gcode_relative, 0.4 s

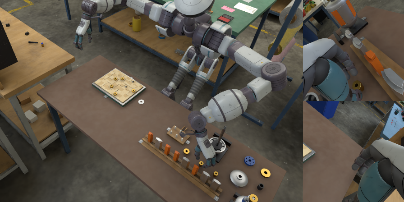R 579 -557 206, 0 0 -100, 99 17 0, 79, tips 21 8 153, 30 108 155, 6 107 155. L 717 541 55, 0 0 -100, -18 -98 0, 34, tips 21 -31 154, 30 -86 155, 6 -86 155. Base. Camera 1453 704 1243, -55 -40 -73, -64 77 6

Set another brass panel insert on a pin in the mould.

T1 G91 G1 X0.0 Y0.0 Z0.0 A0.0 B0.0 C0.0 S79.3
T2 G91 G1 X0.0 Y-0.2 Z-15.8 A0.0 B0.0 C0.0 S20.1
T2 M100 (thumb) 0.2 -5.4 0.0
T2 M100 (index) 0.0 6.1 0.0
T2 M100 (middle) 0.0 6.1 0.0
